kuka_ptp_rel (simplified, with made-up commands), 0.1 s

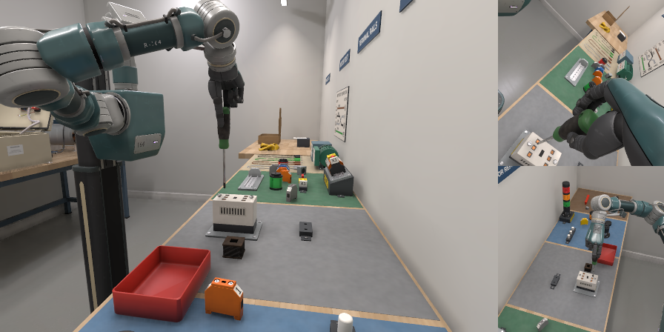R joints 111 58 -88 99 141 -83 -59, 441 -132 284, 0 12 -99, -26 96 12, 24, tips 16 26 124, 23 65 124, 7 67 125, -10 43 56, -22 42 51. Torso joints 595. Base. Camera 713 -770 302, -30 94 -19, 95 30 0

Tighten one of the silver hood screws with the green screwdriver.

PTP_REL {A1 -0.09, A2 0.11, A3 0.03, A4 0.29, A5 -0.06, A6 0.16, A7 0.09}
GRIP(9.8)
